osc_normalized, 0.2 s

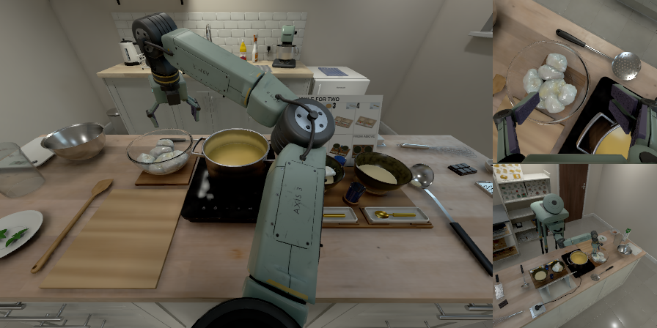R 780 227 189, 29 16 -94, 48 -88 0, 112. Base. Head 0 40. Camera 241 0 457, 76 0 -64, 0 -100 0

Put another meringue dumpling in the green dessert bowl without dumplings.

[0.013, 0.050, 0.000, 0.008, -0.003, 0.000, -0.87, 0.000, 0.000, 0.000, 0.000, 0.000]
